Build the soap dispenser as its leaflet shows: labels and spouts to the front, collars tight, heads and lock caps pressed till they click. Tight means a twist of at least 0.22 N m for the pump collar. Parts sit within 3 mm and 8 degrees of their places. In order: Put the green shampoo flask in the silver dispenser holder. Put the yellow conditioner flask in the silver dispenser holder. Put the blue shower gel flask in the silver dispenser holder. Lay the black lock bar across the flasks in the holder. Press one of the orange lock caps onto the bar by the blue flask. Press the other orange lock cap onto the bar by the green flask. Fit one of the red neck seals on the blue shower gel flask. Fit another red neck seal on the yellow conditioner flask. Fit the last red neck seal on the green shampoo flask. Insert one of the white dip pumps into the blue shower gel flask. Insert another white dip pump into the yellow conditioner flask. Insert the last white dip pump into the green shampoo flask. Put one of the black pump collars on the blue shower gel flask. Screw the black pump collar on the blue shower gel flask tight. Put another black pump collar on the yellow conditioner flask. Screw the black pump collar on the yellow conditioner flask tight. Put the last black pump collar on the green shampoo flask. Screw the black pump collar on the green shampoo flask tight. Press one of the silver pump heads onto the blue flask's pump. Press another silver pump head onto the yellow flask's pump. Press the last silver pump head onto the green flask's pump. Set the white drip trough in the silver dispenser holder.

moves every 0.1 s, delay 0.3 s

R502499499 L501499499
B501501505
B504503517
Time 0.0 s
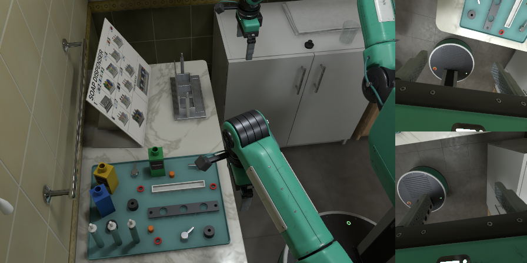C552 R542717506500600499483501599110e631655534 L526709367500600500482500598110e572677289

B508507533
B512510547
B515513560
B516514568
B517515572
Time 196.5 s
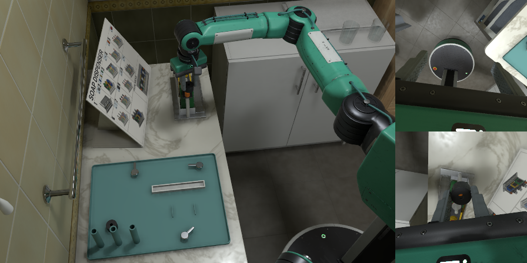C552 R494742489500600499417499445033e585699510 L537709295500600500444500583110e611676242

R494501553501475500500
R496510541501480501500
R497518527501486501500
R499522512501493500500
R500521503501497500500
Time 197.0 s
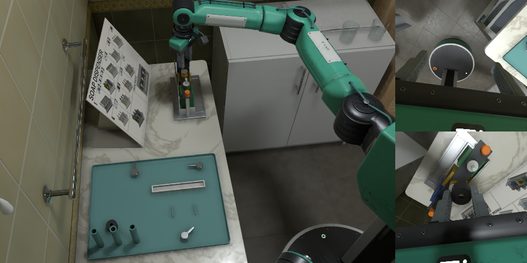C552 R491742516501600498449499414033e584698510 L537709295500600500443500583110e611676241

R501512499
R502503499
hold
hold
R501499500
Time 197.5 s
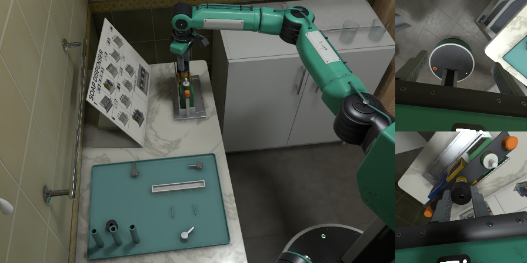C552 R491751519500600500455500411033e584698510 L537709295500600500444500583110e611676241

R501501500
R501503500500499501500
R501504500
R501504500
R501504500
R501506500e497505500
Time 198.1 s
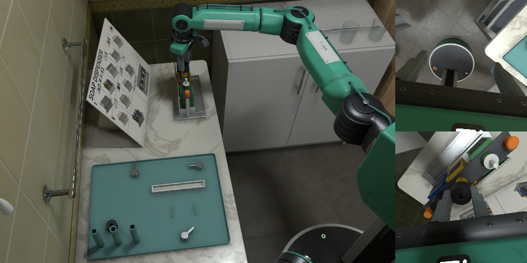C552 R491752519500600500456500410033e584699510 L537709295500600500443500583110e611676241

R501506500
R502504499
R502506499
R501506500
hold
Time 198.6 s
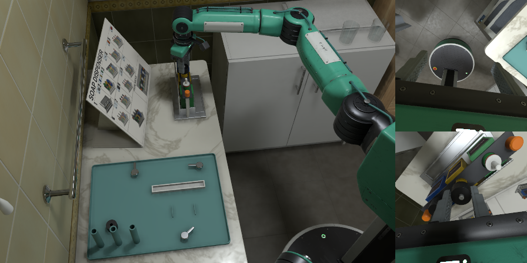C552 R491754519500600499456499410033e584700510 L537709295500600500444500583110e611676241

hold
hold
R501502500500503500500
R501501500500520500500
R501501500500538500500
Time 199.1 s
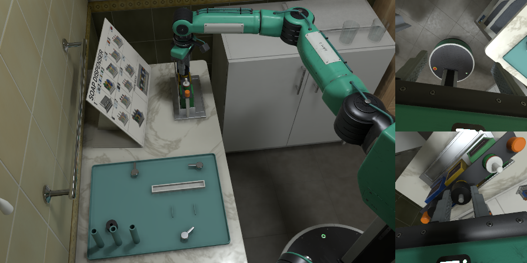C552 R491756519500600500456500410033e584700510 L538709295500600500443500583110e611676241

R501500500500547501500
R501500500500548501500
R501500500499549501500
R501500500500549501500
R501500500500549501500
